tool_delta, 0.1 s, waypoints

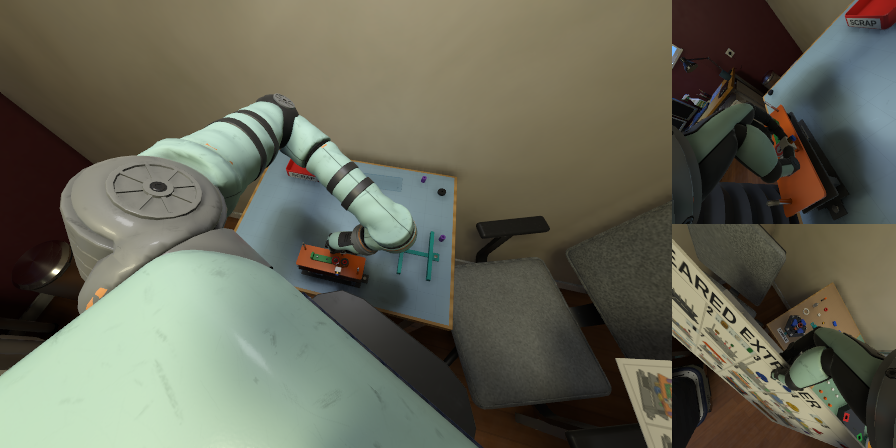R 545 252 -218, -50 87 4, 86 50 -6, 0, tips 13 33 103, 18 43 105, 3 43 104. L -9 566 234, 0 100 1, 99 0 -17, 4, tips 14 -26 90, 15 -49 92, 5 -38 53. Base. Head 39 58. Camera 674, -4 87 48, 100 4 0

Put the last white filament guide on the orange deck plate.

R501500499500500500500t506537475i497479487m501489494 L498499506500500503496t501494498i501506497m500500500 B500500500 E497500
